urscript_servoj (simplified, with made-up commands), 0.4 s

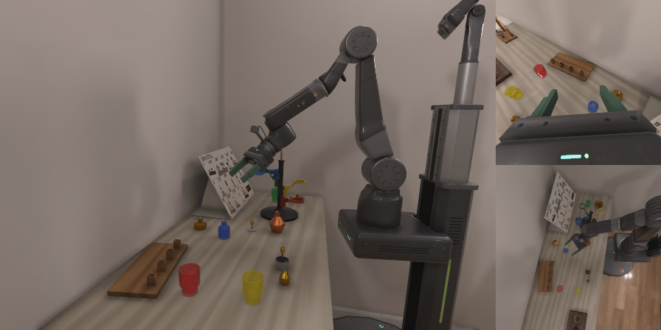R joints 2 23 102 75 29 82, 557 68 241, 67 44 -60, 56 -83 1, 82. Torso joints 438. Base. Camera 447 1009 450, 8 -98 -18, -100 -9 2
servoj([0.0408, 0.3929, 1.7876, 1.3164, 0.5042, 1.4373])
rq_move(66)
set_torso([0.438])
set_base([0.000, 0.000, 0.0000])

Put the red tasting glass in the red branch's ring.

servoj([-0.0941, 0.5628, 1.7279, 1.6126, 0.4904, 1.1449])
set_base([0.000, 0.000, 0.0001])
